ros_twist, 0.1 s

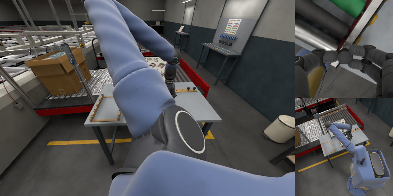R 119 -775 111, 0 0 -100, -68 -73 0, 17, tips 0 -21 157, 15 18 159, -15 19 159. Base. Head -74 37. Camera 78 -92 653, 22 -77 -60, -96 -28 0

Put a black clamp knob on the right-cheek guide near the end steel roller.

twist: {linear: {x: 0.002, y: 0.001, z: -0.008}, angular: {x: 0.00, y: -0.02, z: 0.72}}
gripper: {position: 0.003}
thumb: {thumb_x: 0.000, thumb_y: 0.000, thumb_z: 0.000}
index: {index_x: 0.000, index_y: 0.000, index_z: 0.000}
middle: {middle_x: 0.000, middle_y: 0.000, middle_z: 0.000}
cmd_vel: {linear: {x: 0.000, y: 0.000}, angular: {z: 0.00}}
head: {pan: 0.00, tilt: 0.00}
